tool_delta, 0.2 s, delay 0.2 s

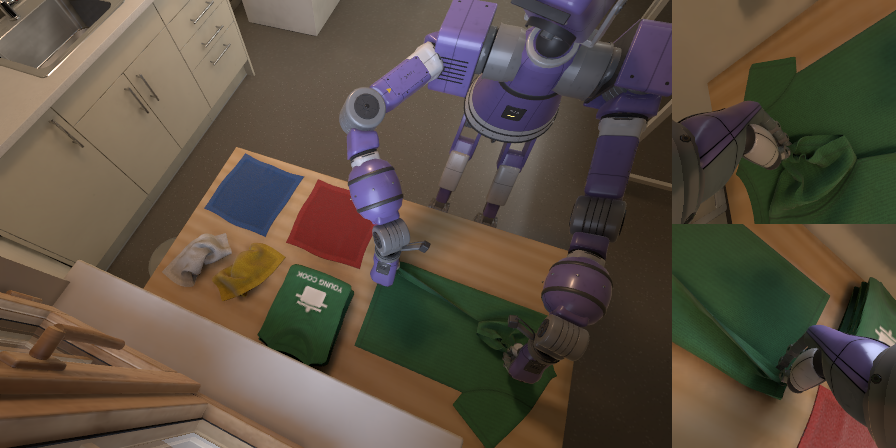R 82 960 320, 19 88 43, -35 47 -81, 0, tips 14 50 120, 23 57 126, 2 54 126, -12 48 122. L 366 963 91, 13 90 41, 28 -43 86, 0, tips 16 -48 121, 21 -57 126, 6 -47 122, -12 -48 122. Base. Camera 1816, -7 90 44, 100 8 0

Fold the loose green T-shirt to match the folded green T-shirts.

R500500500t507529481i496473486m503487493r500500500 L500496499500500500500t506469479i498528486m500506497r500500500 B500500500
